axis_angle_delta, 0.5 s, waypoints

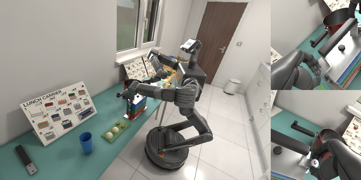R 368 64 192, 13 12 -98, 83 -56 4, 17, tips 14 31 123, 23 63 124, 5 63 124, -10 41 57, -22 41 52. L 469 260 190, -10 -13 -99, -67 74 -2, 15, tips 11 -32 123, 24 -64 126, 6 -61 124, -10 -41 57, -22 -41 52. Base. Camera 363 1037 764, 8 -85 -51, -99 -14 9

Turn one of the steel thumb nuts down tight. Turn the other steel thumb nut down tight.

right position: 0.1 0.1 0.1; rotation: 0.01 0.00 -1.00 24.5; gripper: 0.2; thumb: 0.4 2.2 -0.7; index: -0.1 -1.0 -0.3; middle: 0.0 -1.2 -0.4; ring: 0.0 0.2 -0.2; little: 0.0 0.0 -0.1
left position: -0.1 -0.2 0.0; rotation: -0.03 0.01 -1.00 24.7; gripper: 0.2; thumb: 0.6 -0.3 0.0; index: -0.1 0.6 -0.1; middle: 0.1 0.1 -0.1; ring: -0.1 -0.2 -0.2; little: 0.0 0.0 -0.1
base: 0.0 -0.1 0.1
